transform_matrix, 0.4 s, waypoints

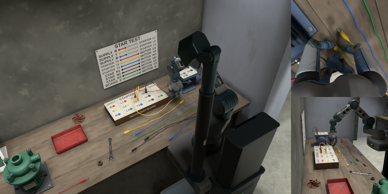R 550 -138 807, 2 -7 -100, -20 98 -7, 0, tips 0 -37 158, 20 0 160, 0 -23 98, -6 0 152. Base. Camera -532 624 2006, 67 -32 -67, -49 -87 -7
matrix: -0.979 -0.201 0.017 0.550 -0.202 0.977 -0.068 -0.138 -0.003 -0.070 -0.998 0.807; gripper: 0.000; thumb: 0.000 -0.037 0.158; index: 0.020 0.000 0.160; middle: 0.000 -0.023 0.098; ring: -0.006 0.000 0.152
base: 0.000 0.000 0.000

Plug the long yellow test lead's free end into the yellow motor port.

matrix: -0.979 -0.202 0.014 0.551 -0.202 0.977 -0.067 -0.138 -0.001 -0.069 -0.998 0.811; index: 0.005 0.000 0.153; middle: 0.000 -0.024 0.098; ring: 0.003 0.000 0.147
